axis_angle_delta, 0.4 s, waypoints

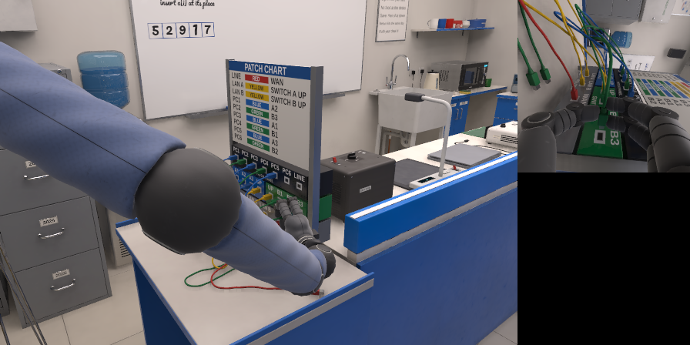R 823 -274 965, 36 93 -2, -1 3 100, 5, tips 0 -16 158, 15 9 160, -15 14 160. Base. Camera 182 -1051 1464, 55 76 -34, 80 -59 -2

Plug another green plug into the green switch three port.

position: 0.7 -1.0 0.0; rotation: -0.09 -0.67 0.73 1.6; gripper: 0.0; thumb: 0.0 1.4 -0.8; index: 0.0 -1.1 -0.6; middle: 0.0 -1.2 -0.6
base: 0.0 0.0 0.0
